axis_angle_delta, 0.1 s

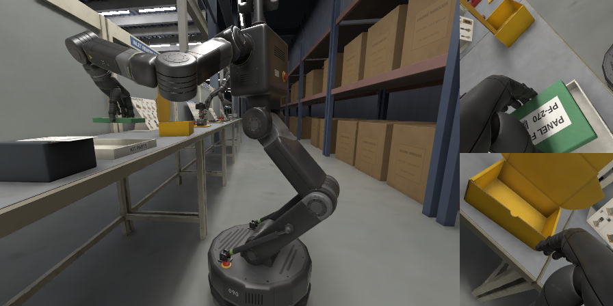R 402 -234 982, 0 0 -100, 82 57 0, 96, tips 15 -10 124, 21 102 126, 4 104 125, -13 104 122, -27 102 103. L 306 475 935, 0 0 -100, -41 91 0, 86, tips 15 2 125, 21 -100 126, 4 -99 125, -13 -99 122, -28 -97 106. Base. Camera -385 907 938, 51 -84 -18, -86 -51 -2

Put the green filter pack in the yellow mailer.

right position: 0.0 0.0 0.0; gripper: 9.6; thumb: 0.0 0.0 0.0; index: 0.0 0.2 0.0; middle: 0.0 -0.1 0.0; ring: 0.0 -0.1 0.0; little: 0.0 0.0 0.0
left position: 0.1 0.0 3.5; rotation: -0.65 0.75 -0.13 0.1; gripper: 7.1; thumb: 0.0 -1.5 0.1; index: 0.0 0.7 0.2; middle: 0.0 0.3 0.0; ring: 0.0 0.4 0.0
base: 0.0 0.0 0.0
